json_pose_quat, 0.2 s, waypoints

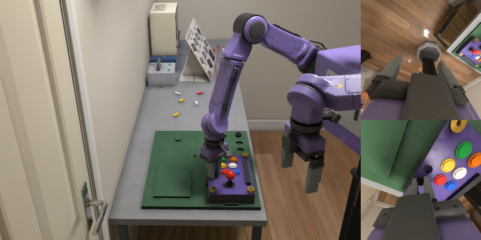R 459 -220 78, 0 0 -100, -94 -34 0, 17. L 441 242 390, 0 0 -100, 0 -100 0, 94. Base. Camera 939 897 982, -27 -83 -49, -95 32 -2
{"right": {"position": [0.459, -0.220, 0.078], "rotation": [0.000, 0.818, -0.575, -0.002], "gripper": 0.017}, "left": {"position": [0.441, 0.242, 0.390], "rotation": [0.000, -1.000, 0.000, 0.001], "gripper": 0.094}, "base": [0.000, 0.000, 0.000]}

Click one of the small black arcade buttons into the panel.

{"right": {"position": [0.460, -0.220, 0.071], "rotation": [-0.001, 0.818, -0.575, 0.000], "gripper": 0.000}, "left": {"position": [0.439, 0.242, 0.390], "rotation": [0.000, -1.000, 0.000, 0.000]}}
